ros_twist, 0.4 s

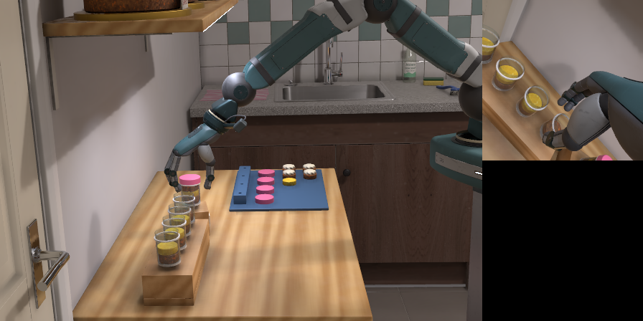R 708 -203 176, 0 0 -100, 95 -32 0, 49, tips 15 15 124, 21 79 126, 4 79 125. Base. Camera 1238 1236 643, -40 -88 -26, -91 42 -3

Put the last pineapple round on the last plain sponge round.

twist: {linear: {x: -0.196, y: -0.134, z: -0.011}, angular: {x: 0.00, y: 0.00, z: -0.30}}
gripper: {position: 0.050}
thumb: {thumb_x: 0.000, thumb_y: 0.000, thumb_z: 0.000}
index: {index_x: 0.000, index_y: 0.000, index_z: 0.000}
middle: {middle_x: 0.000, middle_y: 0.000, middle_z: 0.000}
cmd_vel: {linear: {x: 0.000, y: 0.000}, angular: {z: 0.000}}
